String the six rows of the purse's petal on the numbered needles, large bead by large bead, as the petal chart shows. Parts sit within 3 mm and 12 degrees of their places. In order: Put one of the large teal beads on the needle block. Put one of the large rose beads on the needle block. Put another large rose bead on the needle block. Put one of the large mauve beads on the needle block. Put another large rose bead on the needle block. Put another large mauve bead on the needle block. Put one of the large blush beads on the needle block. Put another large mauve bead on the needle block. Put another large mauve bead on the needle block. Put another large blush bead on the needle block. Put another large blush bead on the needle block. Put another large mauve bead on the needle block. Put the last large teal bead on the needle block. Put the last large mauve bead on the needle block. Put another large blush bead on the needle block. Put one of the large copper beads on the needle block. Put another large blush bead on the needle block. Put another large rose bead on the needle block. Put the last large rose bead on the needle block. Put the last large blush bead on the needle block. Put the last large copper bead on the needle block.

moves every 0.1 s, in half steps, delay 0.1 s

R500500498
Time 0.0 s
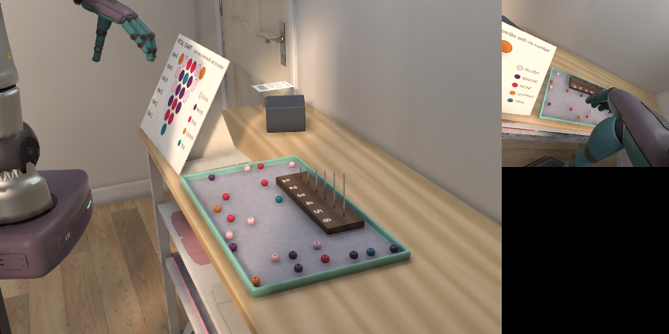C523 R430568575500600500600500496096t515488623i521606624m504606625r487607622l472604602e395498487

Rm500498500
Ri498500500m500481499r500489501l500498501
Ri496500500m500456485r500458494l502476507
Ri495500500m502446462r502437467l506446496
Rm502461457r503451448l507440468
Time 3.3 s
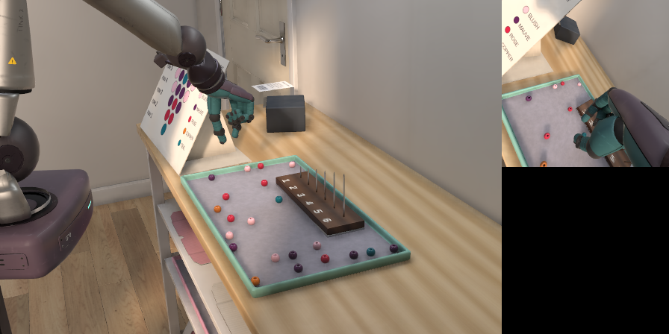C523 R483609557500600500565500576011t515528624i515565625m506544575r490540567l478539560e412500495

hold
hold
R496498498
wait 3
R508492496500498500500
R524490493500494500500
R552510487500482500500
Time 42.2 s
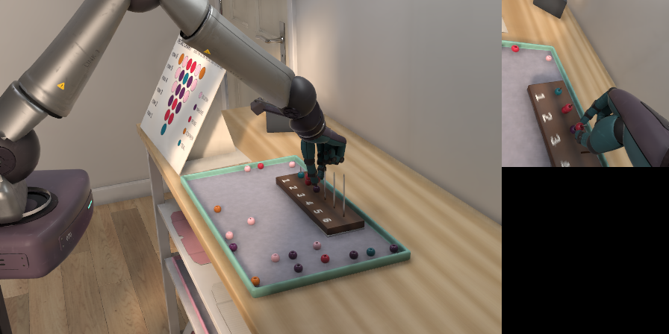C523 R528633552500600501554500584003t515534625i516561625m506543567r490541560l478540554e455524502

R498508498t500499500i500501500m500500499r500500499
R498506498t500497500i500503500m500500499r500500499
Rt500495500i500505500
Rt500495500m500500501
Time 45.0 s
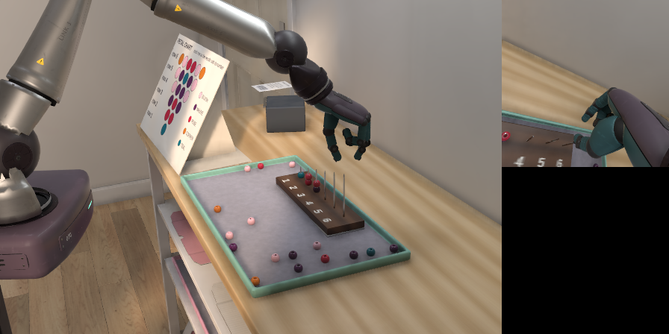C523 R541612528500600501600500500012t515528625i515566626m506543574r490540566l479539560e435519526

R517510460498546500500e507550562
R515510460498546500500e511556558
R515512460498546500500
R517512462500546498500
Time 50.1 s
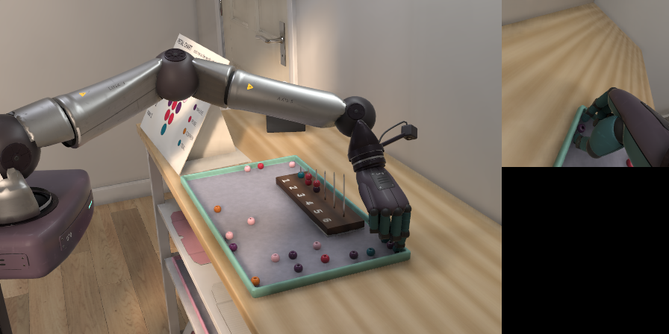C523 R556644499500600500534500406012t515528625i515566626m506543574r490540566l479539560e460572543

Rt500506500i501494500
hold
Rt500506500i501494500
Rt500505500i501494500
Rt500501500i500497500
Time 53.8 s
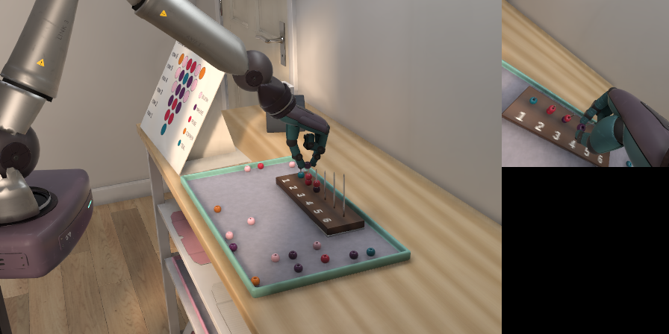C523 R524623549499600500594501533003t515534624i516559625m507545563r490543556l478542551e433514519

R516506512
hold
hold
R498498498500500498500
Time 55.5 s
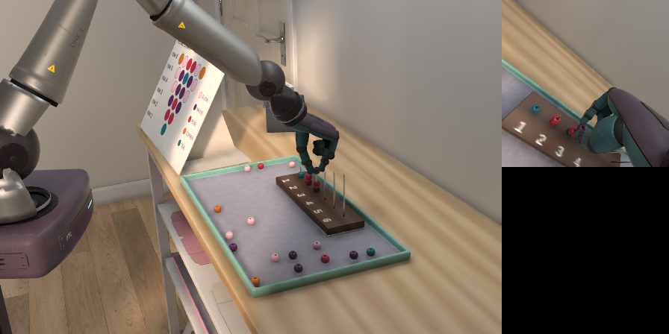C523 R528628553500600500593500538003t515534624i516559625m507545563r490543556l478542551e440518519

R498512498
R498512498t502508498i501493498
R498512498t501503499i500498499
R498508498t500499500i500501500
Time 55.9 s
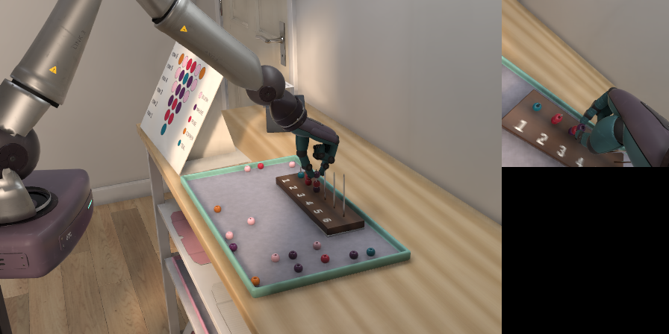C523 R528631553500600500593500538003t515534624i516559625m507545563r490543556l478542551e441519519

R498504498t500497500i500503500
Rt500495500i500505500
hold
Rm500498503r500498504l500499502
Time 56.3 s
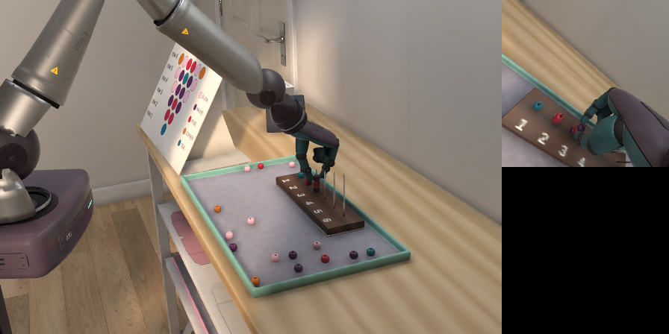C523 R528632553500600500593500538008t516531624i516563625m507545563r490543556l478542551e442520519

Ri499501500m500499506l500498505
Rm500500506r500498507l500499504
R498490498m500500503
R498476498m500500502r500500503l500500502
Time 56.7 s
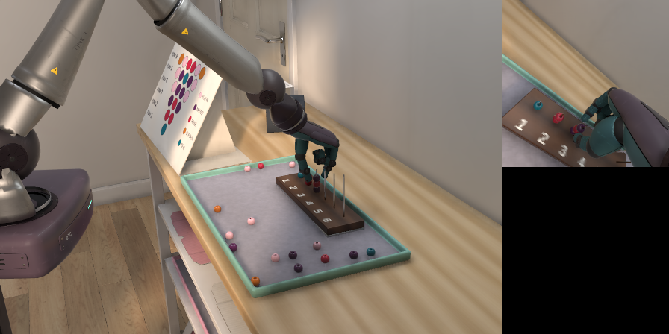C523 R528632553500600500593500538011t515528624i515566625m507544568r490541561l478540555e442520519

R496464508500498500500m499500502r500500502
R493456522500492500500r500500502e474490513
R489462542500482500500m500500502r500500502l501500502e482494506
R485474562500470500500m500500502e500500496
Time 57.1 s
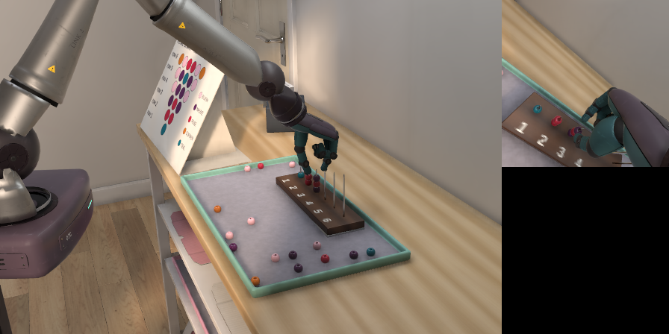C523 R527627554500600500592500539011t515528624i515566625m506544570r490540565l478540557e439518520

R484490570500462500500m500500502
R484500570500458500500m500500502l500499501
R486504568500456500500m500500502
R486504564502456500500
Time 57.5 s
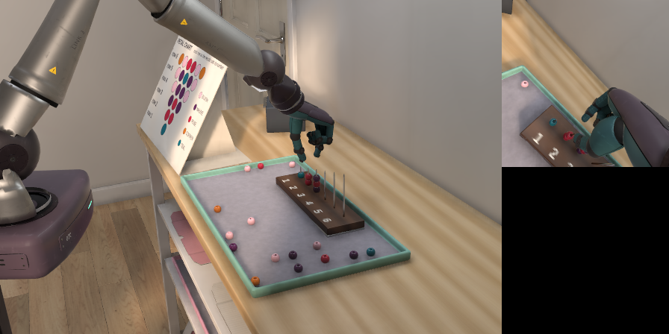C523 R525625565500600499583500556011t515528624i515566625m506543573r490541566l479539559e441518518

R485506562502456500500
R485508558502456500500
R487510558502454500500
R487512558502454500500
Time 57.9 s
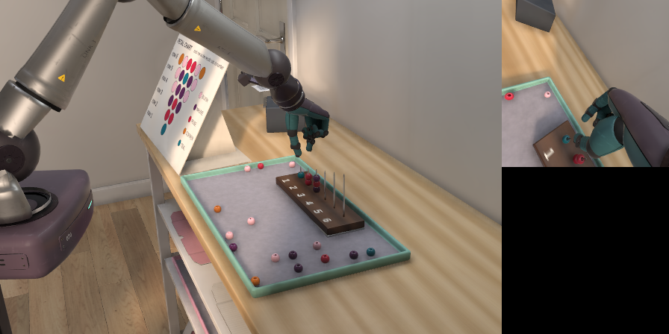C523 R523626577500600499565501576011t515528624i515566625m506543574r490541566l478539560e447522515

R485514560502456500500
R485516562500456500500
R484520566500456500500
R484526570500456500500
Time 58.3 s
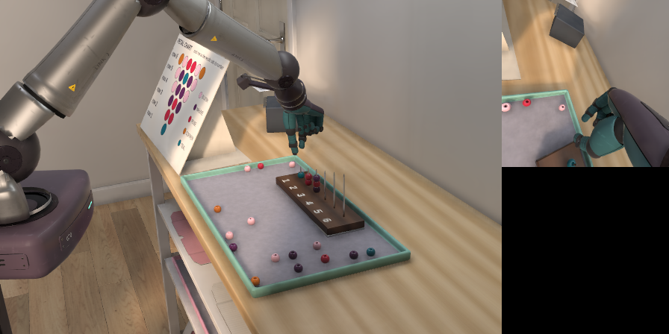C523 R520629587500600500542500591011t515528624i515566625m506543574r490541566l478539560e455528514

R486530564502462500500
R489532550502474500500
R491526530502486500500
hold
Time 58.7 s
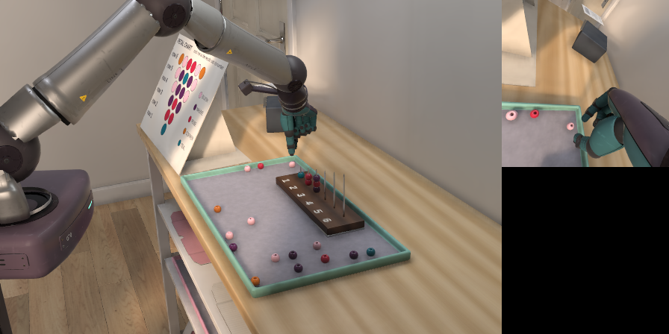C523 R518634598500600499521501598011t515528624i515566625m506543574r490541566l478539560e461537518

hold
hold
hold
R500514498
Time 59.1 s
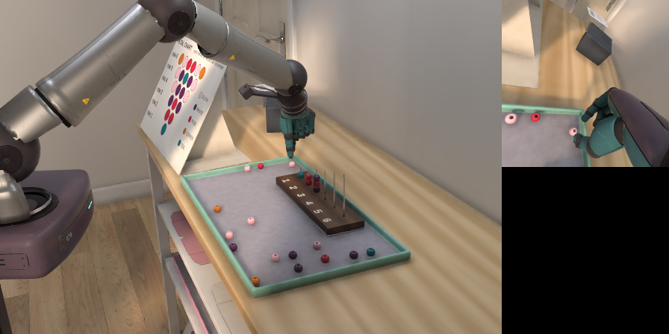C523 R517636600500600500518500598011t515528624i515566625m506543574r490541566l478539560e462539519

R500530498
R500538498
R500534498
R498524498
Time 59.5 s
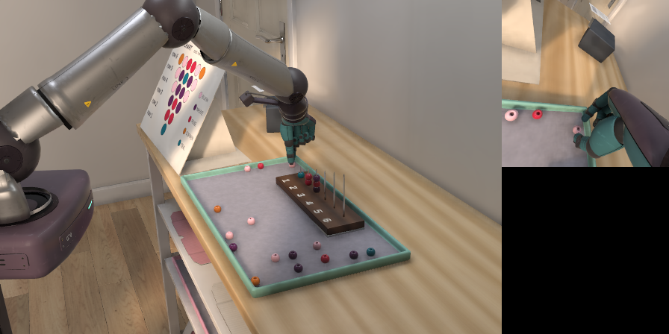C523 R518641600500600500518500598011t515528624i515566625m506543574r490541566l478539560e463542519

R498516498
hold
R498502498
hold
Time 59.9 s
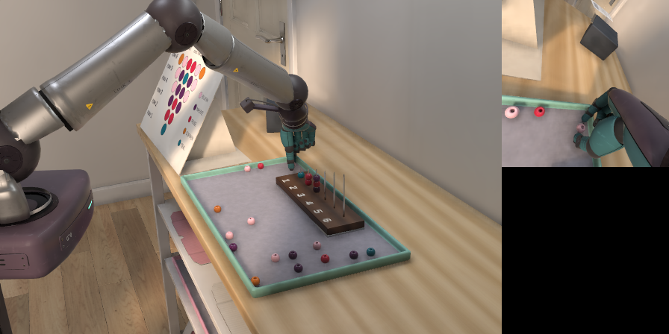C523 R518644600500600500518500598011t515528624i515566625m506543574r490541566l478539560e464544519

Rt499505500i500496500
hold
Rt500505500i501495500
Rt500505500i500495500
Rt500505500i500495500
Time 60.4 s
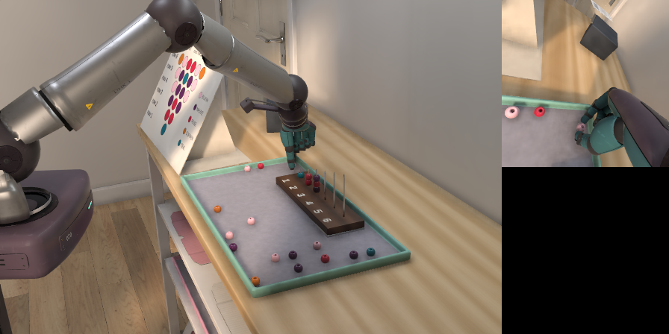C523 R518644600500600500518500598005t515533625i516562626m506543574r490541566l478539560e464544519

Rt500502499i500498499
Rt501506498i501494498m500500499r500500499l501500499
Rt501510497i502490497m500500497r500500497l501500497
R498492496
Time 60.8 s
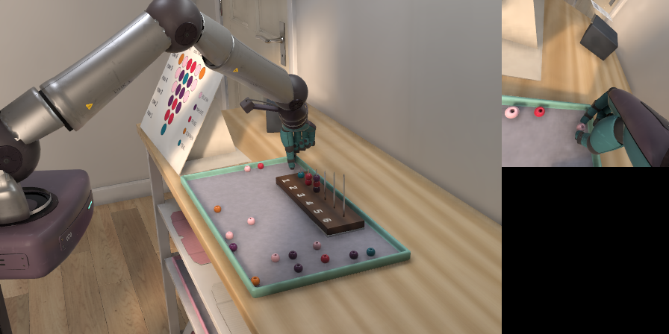C523 R518644600500600500518500598003t515534624i516561625m506543574r490541565l479539559e464544519

R500478492t501510497m500500497r500500497l501500497
R503460472500504500500i501491497m500500497r500500497l501501497
R511444440500510500500m500500497
R518438408500516500500m500500497r500500497l500500498e477438449
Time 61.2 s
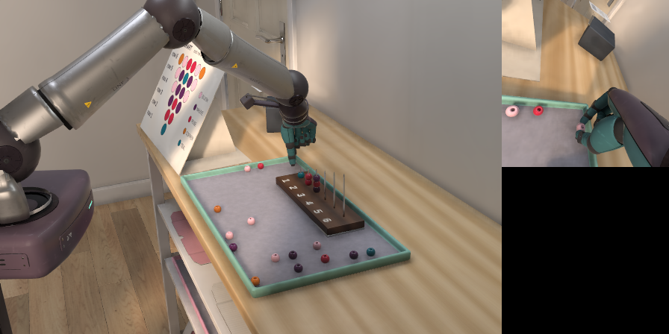C523 R518640598500600500520500598002t514535624i516560625m506544569r490540561l479539555e464542518

R523438387500522500500m500500497l500500498
R525444375500526500500t502510497m500500497r500501497
R525448371500530500500
R525452369500530500500m500500497l500501499
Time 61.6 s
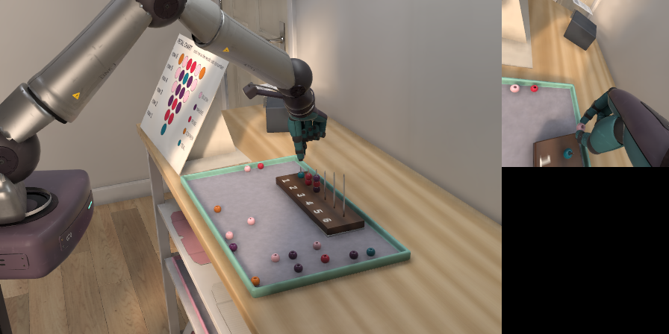C523 R523630579500600500532500595002t515534624i516560625m507544566r491541558l479540553e460531508

R525456369500530500500r499501498
R527460367498528500500
R527466369498526500500m500501499r499501499l500501499
R521474387500520500500
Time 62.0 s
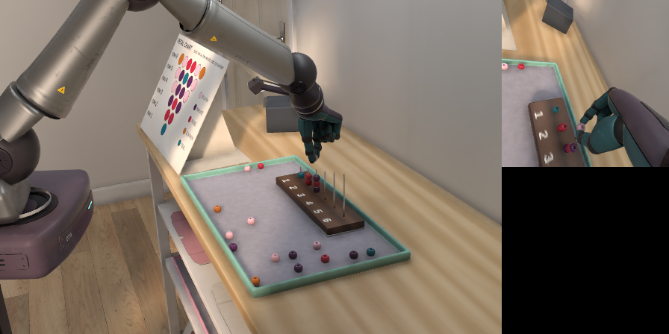C523 R528623557500600500548500588002t515535624i516560625m507544563r490542556l479541552e454522496

R516488414500512500500
R509498446
hold
R500500490
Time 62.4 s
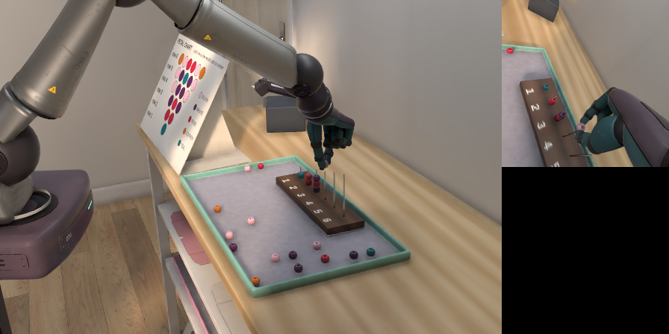C523 R531621543500600500555500584002t515535624i516560625m507545563r490542556l478541551e452520489

hold
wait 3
R496500498
R496502498
R496506498
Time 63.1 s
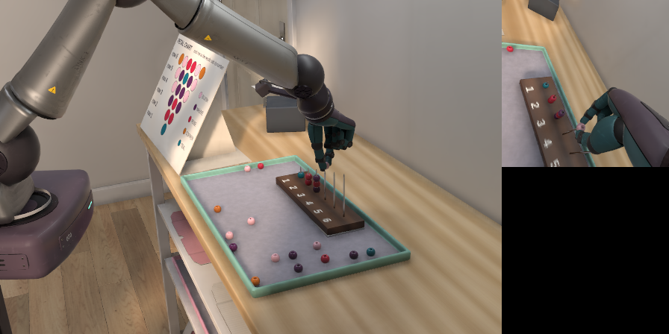C523 R532621543500600500555500584003t515535624i516560625m507545563r490542556l478541551e452520488

R498510498
R498512498
R498512498
R498508498
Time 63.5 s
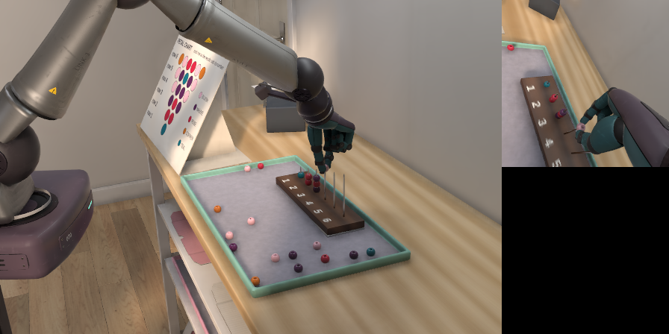C523 R531623543500600500555500584003t515535624i516560625m507545563r490542556l478541551e453520488

hold
hold
hold
R498512498
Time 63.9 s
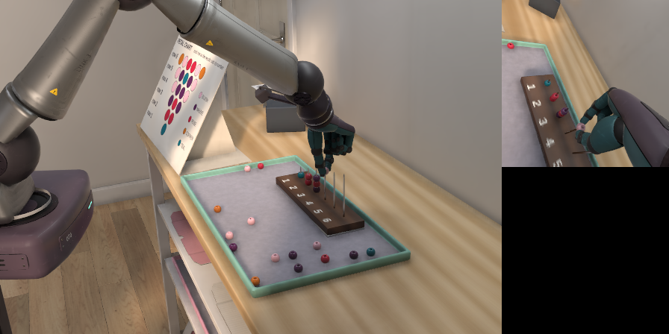C523 R531624543500600500555500584003t515535624i516560625m507545563r490542556l478541551e454521488

R498528498
R498548498e524522501
R498558498
R496558498
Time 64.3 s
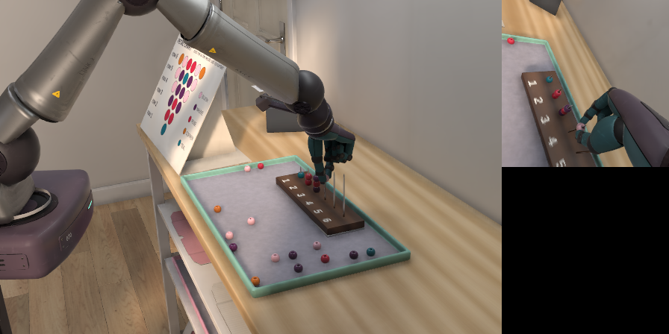C523 R531630543500600500555500584002t515535624i516560625m507545563r490542556l478541551e456523488

R496550498t502507498i501493498
R496532498t500502499i500498499
R498518500t500499500i500501500
R498506498t500497500i500503500
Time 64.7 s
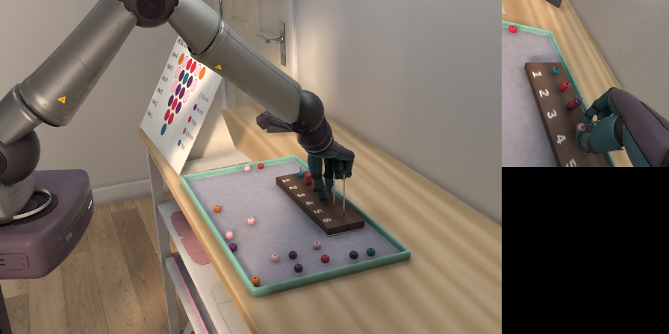C523 R531638543500600500554500584004t515533624i516560625m507545563r490542556l478541551e460527487

R498496498t500495500i500505500
R498480498t500495500i499505500m500499505r500500503l500500503
R498460498i499503500m500499504r500499504l500499503
R498426498m500499508r500498507l501498506
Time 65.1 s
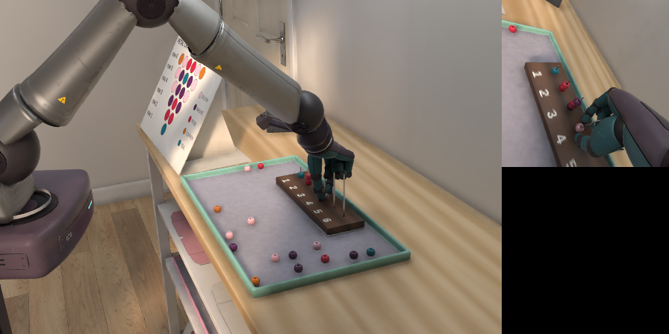C523 R531637543500600500555500584011t515528624i515566625m507544565r490542558l478541553e460527487

R496400494502500502500
R487390472i500499500m499501504r500501503l500500503
R475402441m499500502r500500502l500500502
R460436407m500500502r500500502
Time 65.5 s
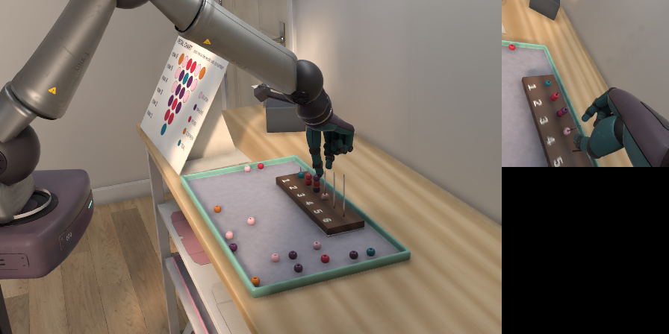C523 R530621540500600501555500584012t515528624i515566625m506544572r490541564l478540558e453520487

R449472387m500500502
R443506377l501500501e457476443
R443528377e467486443
R445544379m500500501e477496439
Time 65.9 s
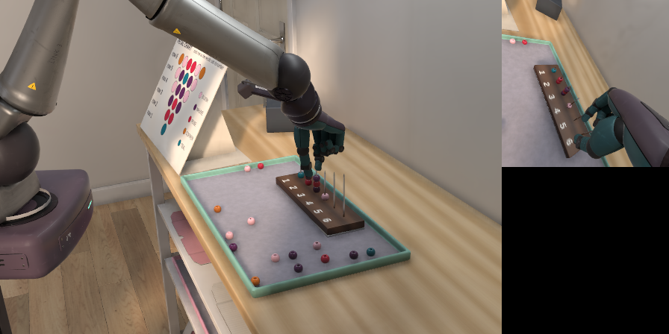C523 R523617521500600501555500584012t515527624i515566625m506543574r490541566l479539559e443513478

R447556383
R451568391
R456576405
R468570433
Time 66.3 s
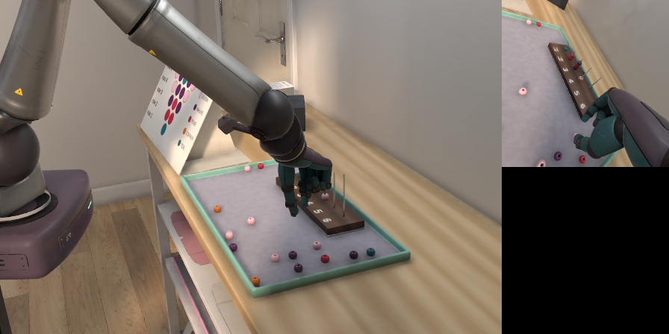C523 R515627502500600501555500584012t515527624i515566625m506543574r490541566l479539560e440513467

R479556460
R490534482
hold
hold
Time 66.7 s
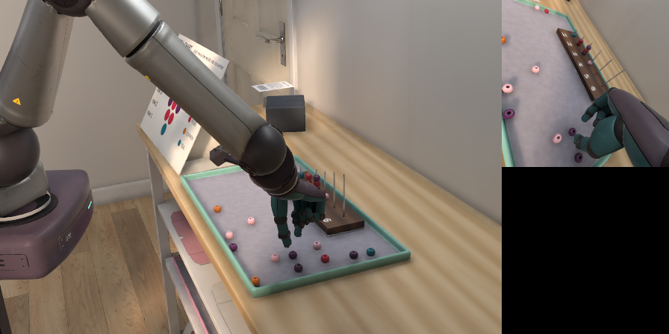C523 R511636495499600501554500584012t515527624i515566625m506543574r490541566l479539560e443518458

hold
R500514500498502498500
R500530500
R498538500
R498536498
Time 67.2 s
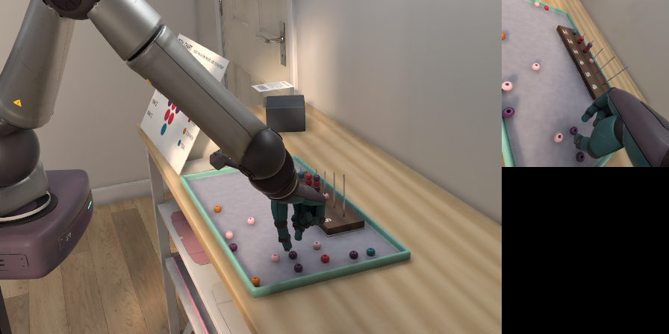C523 R512638495500600500555500583012t515527624i515566625m506543574r490541566l479539560e444519457

R498526498
R498516500
R498508500
hold
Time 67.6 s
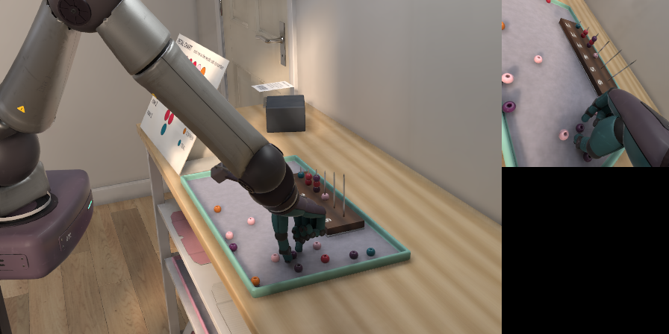C523 R512643495500600500555500583012t515527624i515566625m506543574r490541566l479539560e447522455

hold
Rt500505500i500495500
hold
Rt501505500i501494500
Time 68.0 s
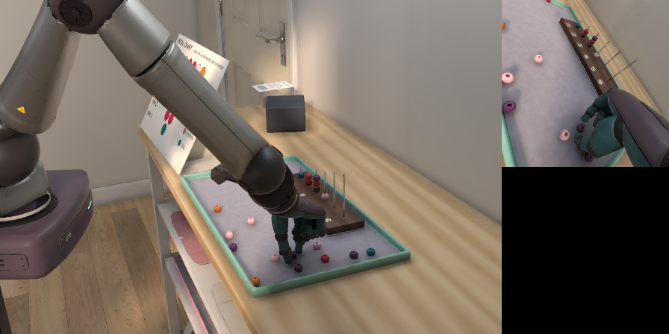C523 R512644495500600500555500583009t515530625i515565626m506543574r490541566l479539560e447523454

Rt500505500i501493500
Rt500505500i501493500
Rt500502499i500496498
Rt501506498i501492497m500500498r500500499l500500499
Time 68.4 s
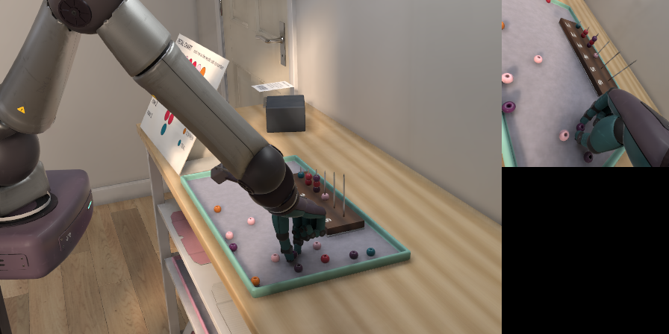C523 R512644495500600500555500583004t515533625i515561627m506543574r490541566l479539560e447523454

Rt501510497i502489496m500500497r500500497l500500497
R498498500t501510497i501490497m500500497
R500486502t501510497i502490497m500500497r500500497l501500497
R502472508t501509498i501492498m500500497r500500497
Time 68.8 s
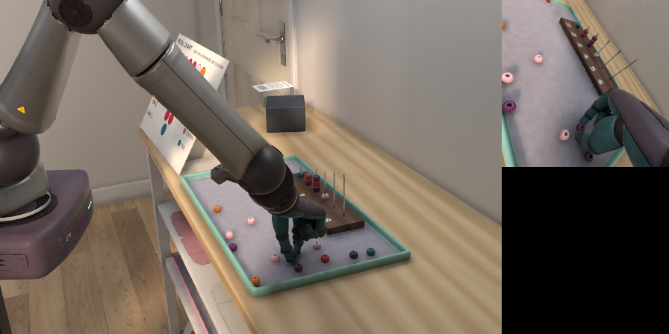C523 R512644495500600500555500583003t515534624i516560626m506544571r490541563l479539557e447523454

R513454532t501506499i501495499m500500497l501501498
R523444559t501505499m500500497r500501498l500501498
R536440585
R542440597t500505498
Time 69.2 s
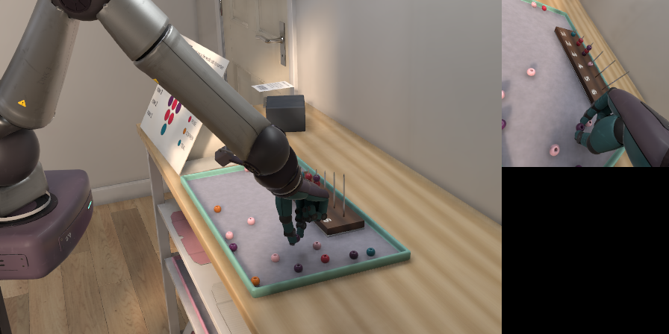C523 R514636501500600500555500583003t516533625i516560626m506544568r490541560l479540554e446519460

R545444605l500500501
R545448607
R545454611
R547456611e518502584
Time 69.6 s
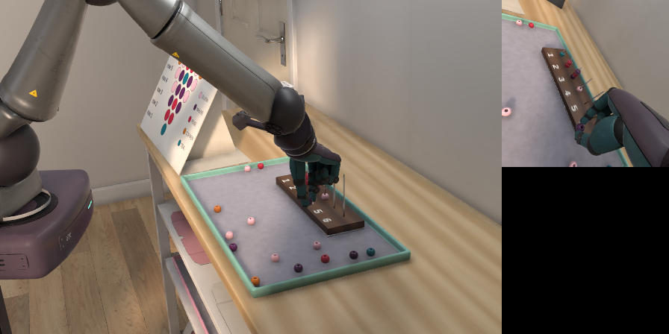C523 R522627519500600500555500583004t515533624i516560626m506544567r490541560l478541555e447516473

R547462609
R542470601
R534482579
R521494554
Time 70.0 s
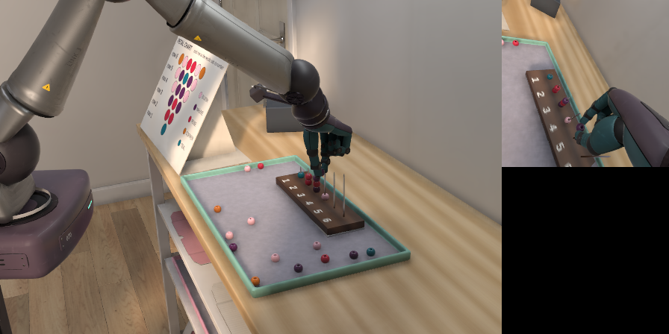C523 R530621538500600500555500583004t515533624i516560626m506544567r490541560l478541555e450517486

R511498528
hold
hold
hold
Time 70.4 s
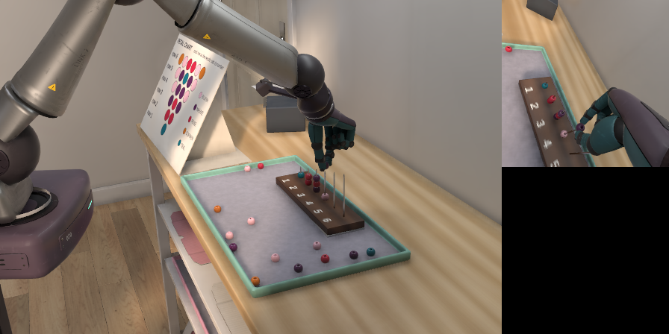C523 R532621543500600500555500583004t515533624i516560626m506544567r490541560l478541555e452519491

hold
R498502498
R496504496
R496508496
R496510496
R498512498
